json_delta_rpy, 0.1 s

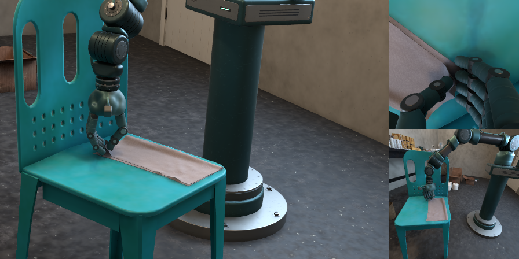R 633 336 470, 0 0 -100, 92 -38 0, 3, tips 0 -12 144, 35 9 147, 12 10 146, -12 10 146, -35 9 146. Camera 1294 1732 1066, -52 -79 -33, -85 53 8

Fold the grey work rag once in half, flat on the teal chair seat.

{"arm": {"position": {"x": 3.0, "y": 0.1, "z": 3.2}, "grip": 0.08, "thumb": {"thumb_x": 0.0, "thumb_y": -2.6, "thumb_z": 0.0}, "index": {"index_x": 0.0, "index_y": 3.8, "index_z": 0.1}, "middle": {"middle_x": 0.0, "middle_y": 4.3, "middle_z": 0.3}, "ring": {"ring_x": 0.0, "ring_y": 3.3, "ring_z": 0.2}, "little": {"little_x": 0.0, "little_y": 3.5, "little_z": 0.1}}}
